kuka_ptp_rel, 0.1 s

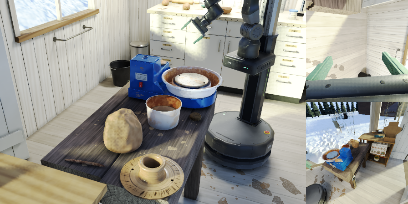R joints 23 16 106 126 -31 -13, 452 -230 268, 35 -61 -71, 35 -62 70, 110. Torso joints 475. Base. Camera 1979 983 801, -62 -63 -47, -71 70 1

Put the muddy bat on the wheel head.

SET_base({forward 3.2, left 19.8, turn_left -0.72})
